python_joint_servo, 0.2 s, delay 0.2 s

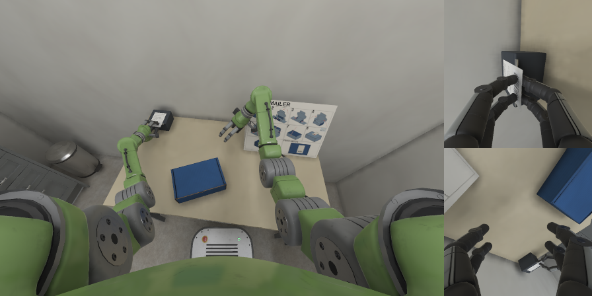R joints -4 25 27 57 79 -135 -75, 600 -42 953, -3 45 -89, -74 59 32, 98, tips 18 -57 147, 18 58 147, -18 57 147, -18 -57 147. L joints 30 19 14 50 72 -47 -59, 718 407 878, 90 -13 -42, -42 6 -91, 0, tips 19 7 147, 18 -8 148, -18 -8 147, -18 8 147. Torso joints 754. Base. Head 0 57. Camera 104 1 1587, 54 0 -84, 0 -100 0
right.servo_j([-0.078, 0.440, 0.466, 0.996, 1.378, -2.361, -1.301])
right.gripper.move(0.098)
right.move_thumb(0.018, -0.057, 0.147)
right.move_index(0.018, 0.058, 0.147)
right.move_middle(-0.018, 0.057, 0.147)
right.move_ring(-0.018, -0.057, 0.147)
left.servo_j([0.529, 0.335, 0.242, 0.868, 1.263, -0.822, -1.029])
left.gripper.move(0.000)
left.move_thumb(0.019, 0.007, 0.147)
left.move_index(0.018, -0.008, 0.148)
left.move_middle(-0.018, -0.008, 0.147)
left.move_ring(-0.018, 0.008, 0.147)
torso.move(0.754)
base.move(0.000, 0.000, 0.000)
head.move(-0.002, 1.002)

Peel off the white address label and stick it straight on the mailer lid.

right.servo_j([-0.078, 0.435, 0.471, 1.000, 1.381, -2.365, -1.297])
right.move_thumb(0.019, -0.056, 0.147)
right.move_index(0.018, 0.057, 0.147)
right.move_middle(-0.018, 0.056, 0.147)
left.servo_j([0.537, 0.300, 0.269, 0.900, 1.249, -0.845, -0.995])
left.move_thumb(0.019, -0.014, 0.134)
left.move_index(0.018, 0.024, 0.126)
left.move_middle(-0.018, 0.023, 0.126)
left.move_ring(-0.018, -0.023, 0.127)
